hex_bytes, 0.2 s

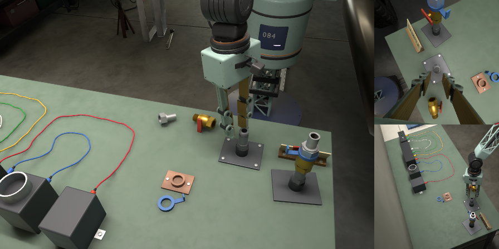R 105 580 564, 11 99 -11, -80 2 -60, 41. Base. Camera 680, -4 71 70, 100 6 0

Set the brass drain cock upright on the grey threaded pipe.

67883678A833939771C49800800800
